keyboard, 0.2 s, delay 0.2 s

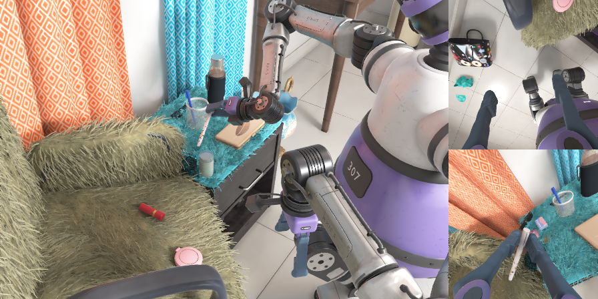R -3 803 1208, -73 41 54, 64 70 32, 10. L 160 725 612, 0 100 0, -19 0 98, 100. Camera 1054, 2 62 78, 100 -4 0

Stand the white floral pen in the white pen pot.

R> a7 r1 w50 i14 q2 l2 x10
